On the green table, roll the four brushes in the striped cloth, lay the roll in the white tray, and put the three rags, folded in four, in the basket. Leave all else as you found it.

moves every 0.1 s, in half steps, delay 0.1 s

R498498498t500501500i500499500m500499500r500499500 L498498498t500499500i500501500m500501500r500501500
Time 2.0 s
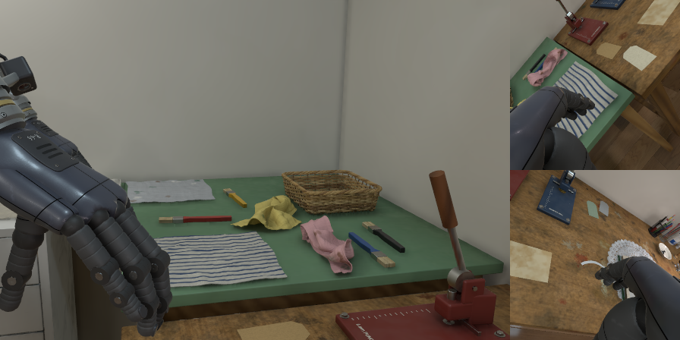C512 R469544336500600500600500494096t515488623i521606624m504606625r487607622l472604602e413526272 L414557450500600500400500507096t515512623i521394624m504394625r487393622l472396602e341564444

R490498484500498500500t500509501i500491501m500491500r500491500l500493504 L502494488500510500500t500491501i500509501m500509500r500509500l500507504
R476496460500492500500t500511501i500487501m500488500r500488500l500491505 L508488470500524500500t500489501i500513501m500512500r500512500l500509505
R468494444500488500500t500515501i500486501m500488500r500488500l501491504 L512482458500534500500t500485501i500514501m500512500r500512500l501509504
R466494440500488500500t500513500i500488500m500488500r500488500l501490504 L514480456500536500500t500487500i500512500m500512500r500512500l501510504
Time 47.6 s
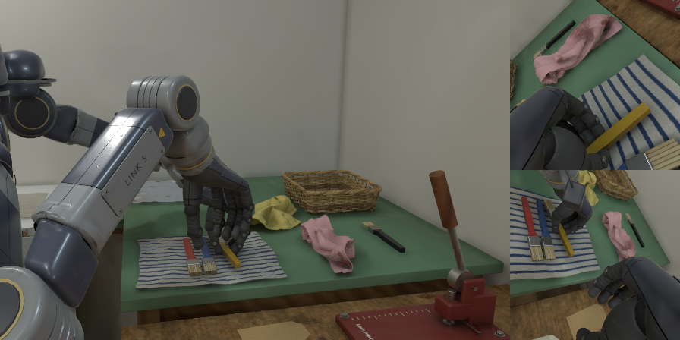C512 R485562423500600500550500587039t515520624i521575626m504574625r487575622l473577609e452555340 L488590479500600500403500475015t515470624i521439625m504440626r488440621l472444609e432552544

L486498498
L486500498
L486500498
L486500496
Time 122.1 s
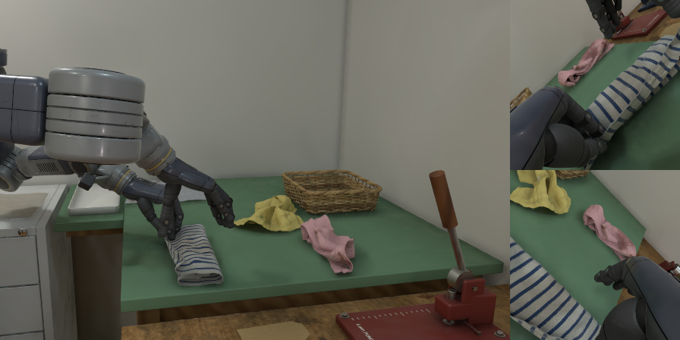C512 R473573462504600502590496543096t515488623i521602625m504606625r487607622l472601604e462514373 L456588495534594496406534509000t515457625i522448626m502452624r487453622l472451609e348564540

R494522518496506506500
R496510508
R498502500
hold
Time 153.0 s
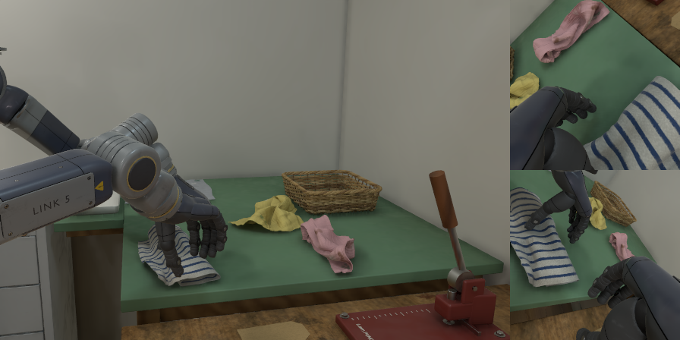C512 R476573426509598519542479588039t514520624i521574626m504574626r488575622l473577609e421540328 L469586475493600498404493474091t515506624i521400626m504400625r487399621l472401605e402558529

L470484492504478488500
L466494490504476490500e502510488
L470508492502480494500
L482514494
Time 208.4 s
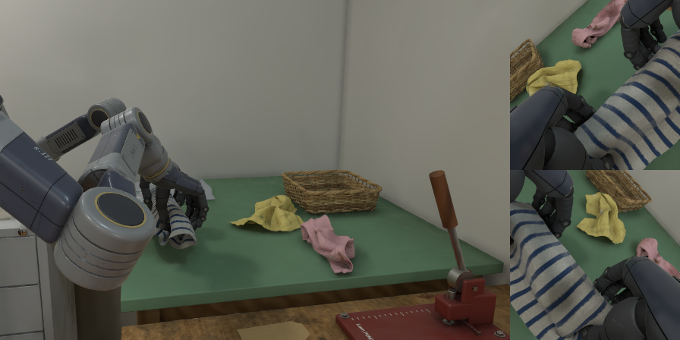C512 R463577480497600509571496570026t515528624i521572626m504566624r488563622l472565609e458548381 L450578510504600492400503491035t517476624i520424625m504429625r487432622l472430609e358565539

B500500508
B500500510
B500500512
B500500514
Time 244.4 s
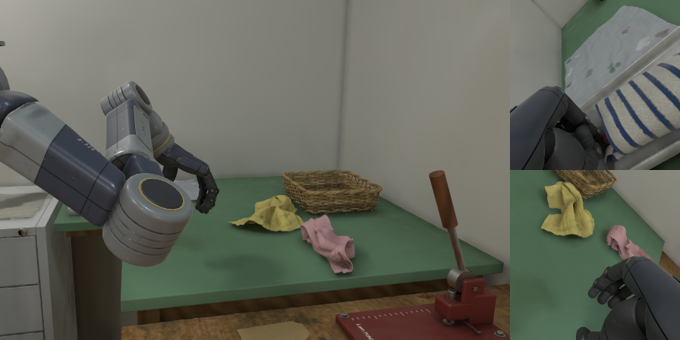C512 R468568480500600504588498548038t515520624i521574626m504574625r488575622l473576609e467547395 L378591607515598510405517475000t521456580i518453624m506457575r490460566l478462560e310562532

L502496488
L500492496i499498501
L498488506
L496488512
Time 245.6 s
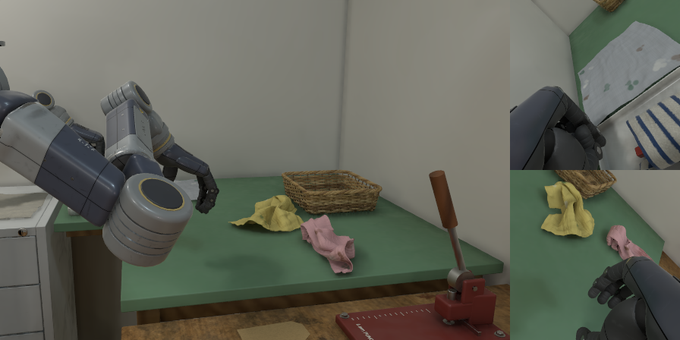C512 R468568480500600504588498548038t515520624i521574626m504574625r488575622l473576609e467547395 L379575608515598510405517475000t521455580i517452625m506457575r490460566l478462560e309557538

hold
hold
hold
L502508482
L506518466
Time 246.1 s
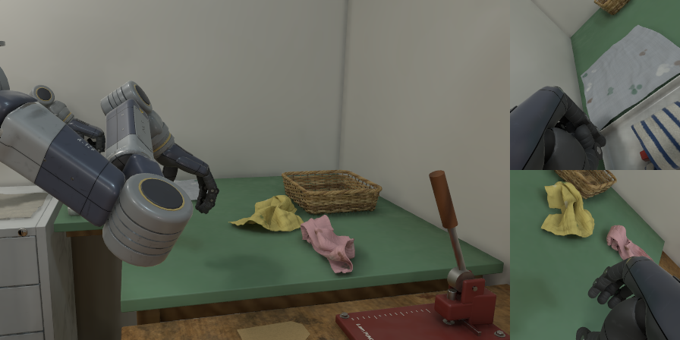C512 R468568480500600504588498548038t515520624i521574626m504574625r488575622l473576609e467547395 L379572608515598510405517475000t521455580i517452625m506457575r490460566l478462560e309555539

L508520458
L508520458
L508520458
L506520462
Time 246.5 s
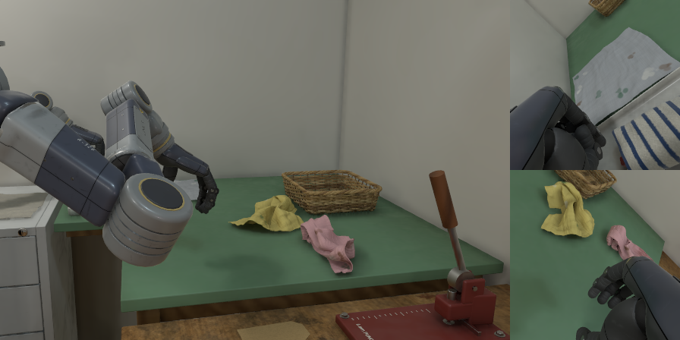C512 R468568480500600504588498548038t515520624i521574626m504574625r488575622l473576609e467547395 L381577601515598510405517475000t521455580i517452625m506457575r490460566l478462560e309561533

L504516476
L502514490
L500514496
L500512498
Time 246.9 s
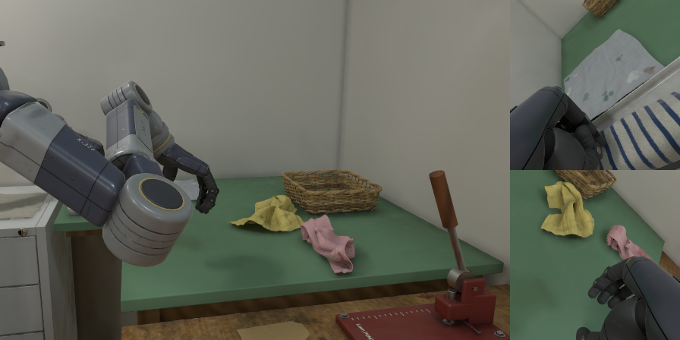C512 R468568480500600504588498548038t515520624i521574626m504574625r488575622l473576609e467547395 L382581596515598510405517475000t521455580i517452625m506457575r490460566l478462560e309565528

L500512498
L500512496e496500496
hold
L498500498
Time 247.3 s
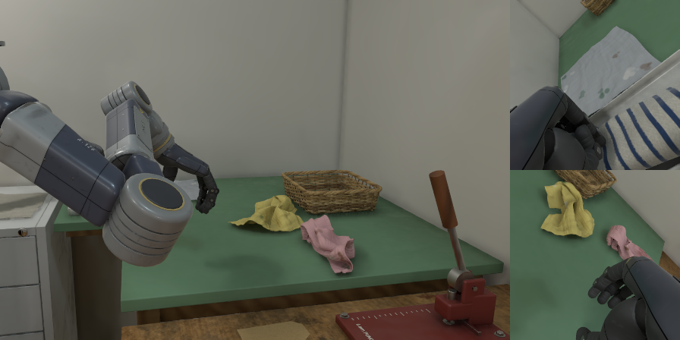C512 R468568480500600504588498548038t515520624i521574626m504574625r488575622l473576609e467547395 L382584595515598510405517475000t521455580i517452625m506457575r490460566l478462560e309565527

hold
hold
hold
L500502498
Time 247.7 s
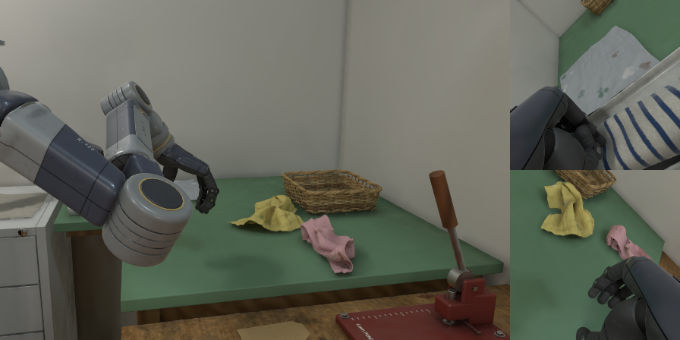C512 R468568480500600504588498548038t515520624i521574626m504574625r488575622l473576609e467547395 L382584595515598510405517475000t521455580i517452625m506457575r490460566l478462560e309565527

L500504498
hold
hold
hold
L498502502
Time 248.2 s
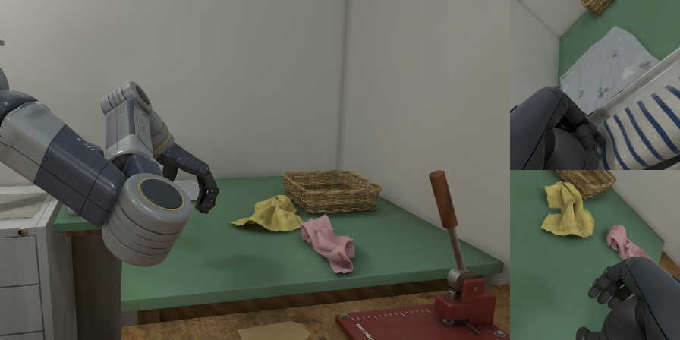C512 R468568480500600504588498548038t515520624i521574626m504574625r488575622l473576609e467547395 L382584595516598510405518475000t521455580i517452624m506457575r490460566l478462560e309565527

L496502506
L496502510i500499500
L496502512
L494502514i500499500
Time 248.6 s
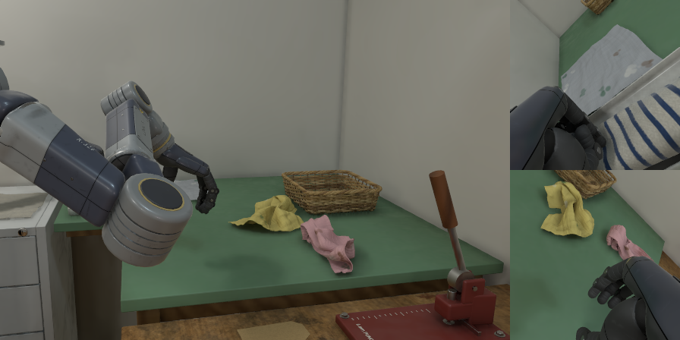C512 R468568480500600504588498548038t515520624i521574626m504574625r488575622l473576609e467547395 L382584597516598510405518475000t521455580i517453624m506457575r490460566l478462560e309564528

L494502516
L494502516
L496502514
L496502514
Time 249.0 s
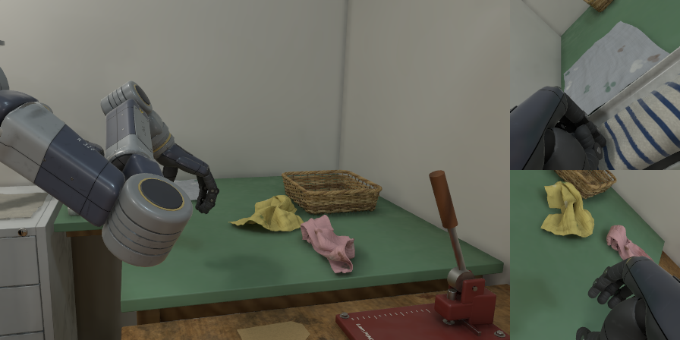C512 R468568480500600504588498548038t515520624i521574626m504574625r488575622l473576609e467547395 L381584601516598510405518475000t521455580i518453624m506457575r490460566l478462560e309563530

L494500514
L496494510
L498488502
L500482498i500502499
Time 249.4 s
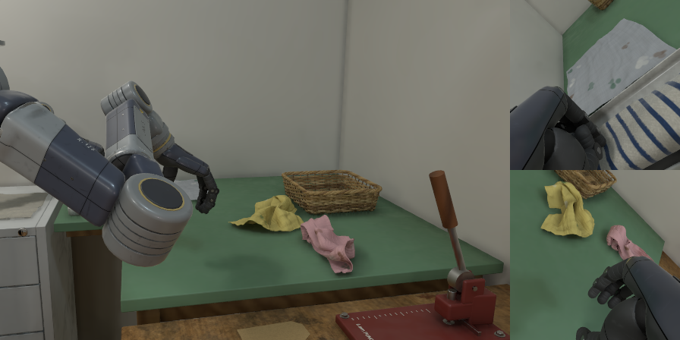C512 R468568480500600504588498548038t515520624i521574626m504574625r488575622l473576609e467547395 L380584603515598509405517475000t521455580i517452624m506457575r490460566l478462560e309562532

L500478498i500502500
L502472496i500502500
L506464496
L508460496i500499500
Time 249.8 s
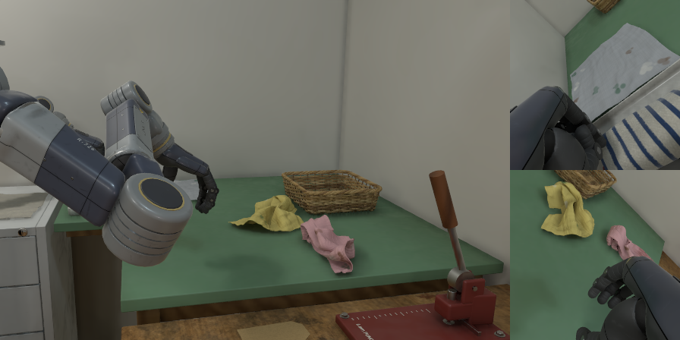C512 R468568480500600504588498548038t515520624i521574626m504574625r488575622l473576609e467547395 L381579603515598510405517475000t521455580i517454624m506457575r490460566l478462560e309561533

L508460494
L508462494
L508464494e496482516
L504476496
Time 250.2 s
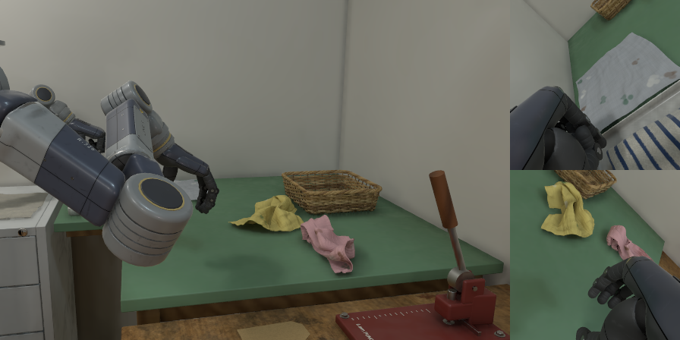C512 R468568480500600504588498548038t515520624i521574626m504574625r488575622l473576609e467547395 L383571602515598510405517475000t521456580i518454624m506457575r490460566l478462560e309558536

hold
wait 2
Lt499500508i499490503m500500504r500500501
Lt498508528i499471505m499495522r499502513l501501505
Lt495531543i500453503m498472543r498493537l501499526
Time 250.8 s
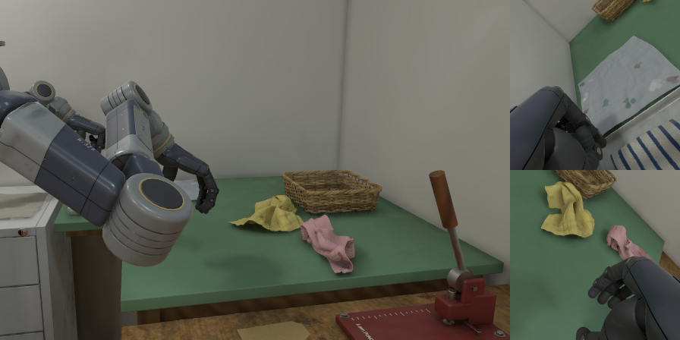C512 R468568480500600504588498548038t515520624i521574626m504574625r488575622l473576609e467547395 L383569602515598510405517475000t521456581i518453624m506457576r490460566l478462560e308556538

Lt495549535i502452499m498448544r497456553l497475546
Lt496548516i504468497m499448527r498439542l493440538
Li504481496m500463508r498448518l493441518
Lt499512497m500482500r501470500l499461497
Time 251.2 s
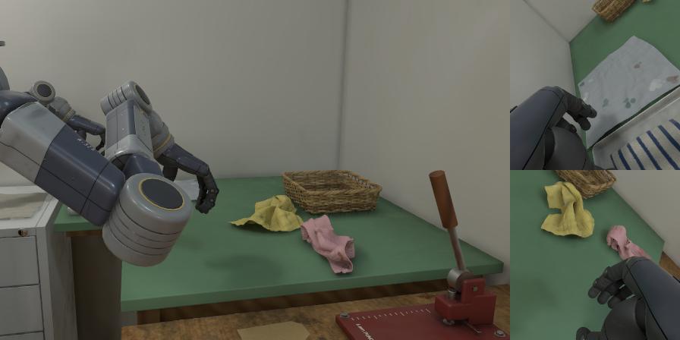C512 R468568480500600504588498548038t515520624i521574626m504574625r488575622l473576609e467547395 L383569602515598510405517475078t516500626i519403627m504412625r487425622l473438607e308556538

Lr500487498l501487495
Ll501493496
L506498496t500492502i500504501m500504500r500503499l500502501
L534500486498502502500t500491502i500505501r500504499
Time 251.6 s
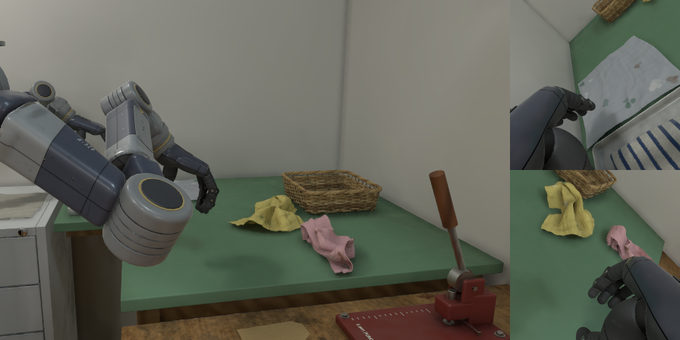C512 R468568480500600504588498548038t515520624i521574626m504574625r488575622l473576609e467547395 L383569602515598510405517475096t515512623i521396625m504394625r487394622l473399604e308556538

L566504472496504506500t500492501i500503500m500505500r500504500
L582506466496504506500i500499499m500505500r500505500
L584506466498504506500m500505500
L582504466498506506500i500496498e540484528
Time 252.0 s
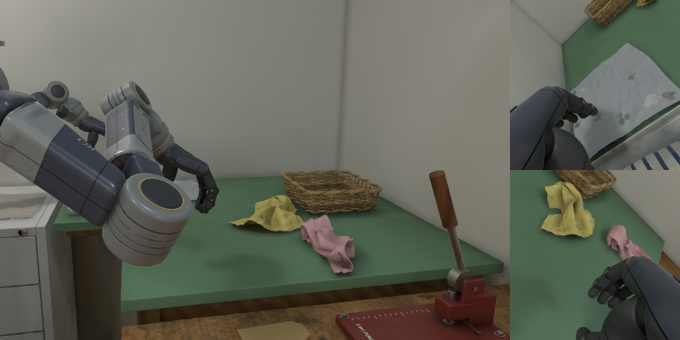C512 R468568480500600504588498548038t515520624i521574626m504574625r488575622l473576609e467547395 L395570598513599507404514477085t515502625i521405627m504400625r487400622l472403606e314555541

L582504466496506506500t500498500i500493498m500500499
L580504468496504506500t500492501i500496499m500501500
L580508468498504504500t500499500i500499498m500503500r500502500l500501500
L574520474498504504500t500498500i500496499m500502500
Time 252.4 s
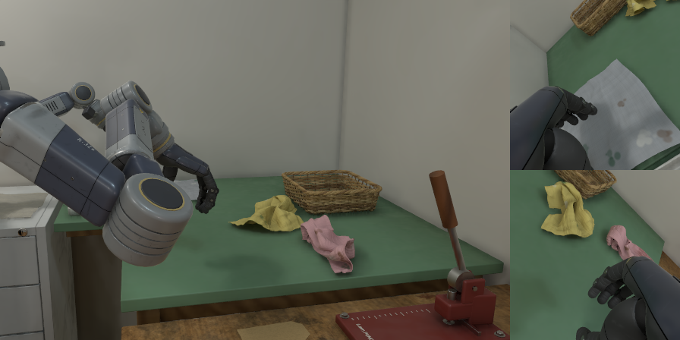C512 R468568480500600504588498548038t515520624i521574626m504574625r488575622l473576609e467547395 L413571591508600503402508480082t515500625i521403627m504403625r488403622l472403606e324552547

L568534478498504504500t500494500i500499499m500503500
L566540482498502504500t500502500i500502499m500501500
L566540482498502504500i500503499
L564540482500504504500i500503499e550492504
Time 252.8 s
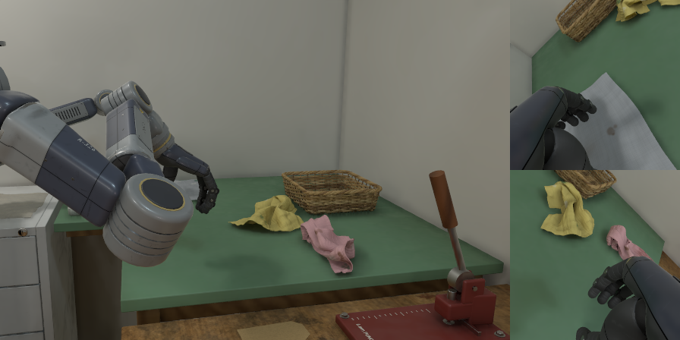C512 R468568480500600504588498548038t515520624i521574626m504574625r488575622l473576609e467547395 L429578587504600501402504483076t515495625i521403626m504406625r488405621l473407608e335551550

L558538482500504502500e548492504
L536528488
L512518496500500500500
L498516500
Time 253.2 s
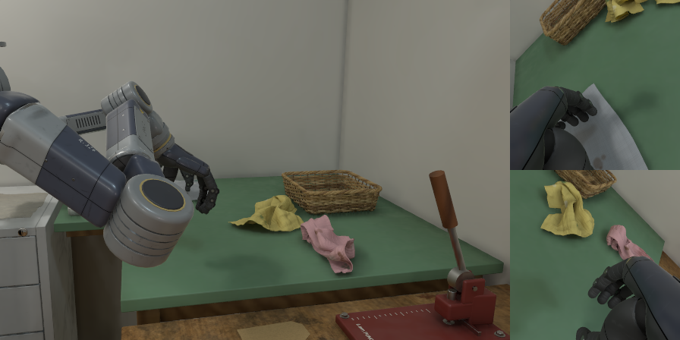C512 R468568480500600504588498548038t515520624i521574626m504574625r488575622l473576609e468548395 L441586584502600500401502485079t515500625i521406625m504406625r488405621l473408608e344550550

L498516498
L498516498
L498514498
L498508498
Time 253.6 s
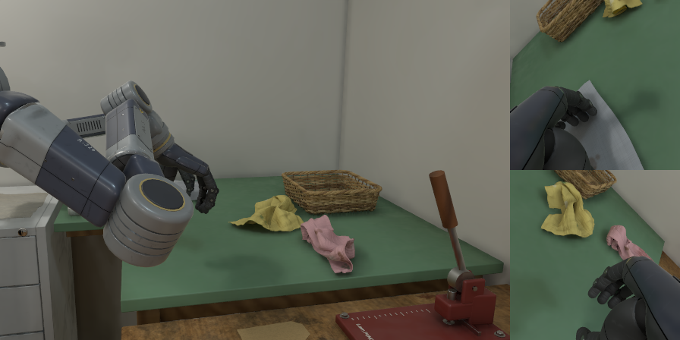C512 R468568480500600504588498548038t515520624i521574626m504574625r488575622l473576609e468548395 L441590584502600500401502485080t515500625i521406625m504406625r488405621l473408608e345551549

hold
hold
L502498486
L506498474
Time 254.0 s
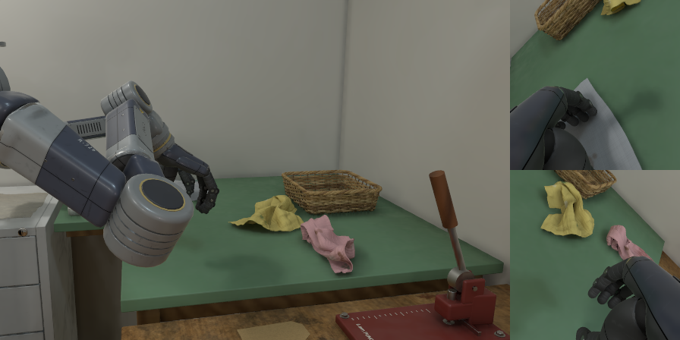C512 R468568480500600504588498548038t515520624i521574626m504574625r488575622l473576609e468548395 L441591584502600500401502485080t514500625i521406625m504406625r488405621l473408608e345552549

L508498464
L510498458
L510500454
L508500454
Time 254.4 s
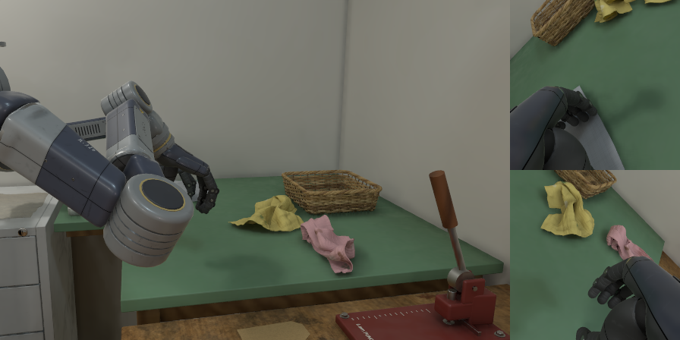C512 R468568480500600504588498548038t515520624i521574626m504574625r488575622l473576609e468548395 L443591577502600500401502485080t514501625i521406625m504406625r488405621l473408608e344554547

L508500454e500504496
L510500456
L510498456t501500499
L510498454
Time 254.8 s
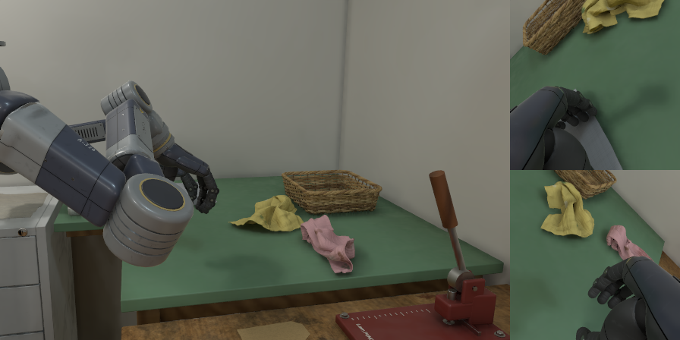C512 R468568480500600504588498548038t515520624i521574626m504574625r488575622l473576609e467547395 L445591567502600501401502485080t514501625i521406625m504406625r488405621l473408608e344555546

L508500456
L508500456
L510498456
L510498456
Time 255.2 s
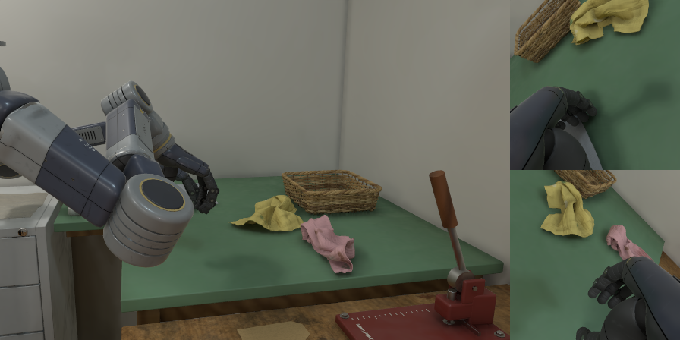C512 R468568480500600504588498548038t515520624i521574626m504574625r488575622l473576609e467547395 L448592558501600500401502485080t515501624i521406625m504406625r488405621l473408608e346558544

L508498456
L508498456
L510498456
L510500458e512500496
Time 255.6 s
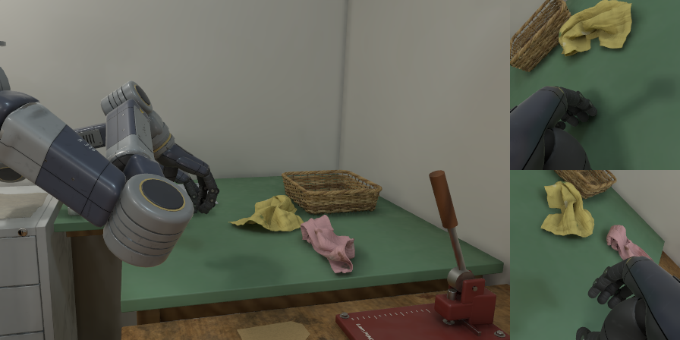C512 R468568480500600504588498548038t515520624i521574626m504574625r488575622l473576609e467547395 L450591549502600500401502485080t515501624i521406625m504406625r488405621l473407608e348559542

L508500462e510500498
L506496472e508500498
L502488484e508498502
L498478494e506492506
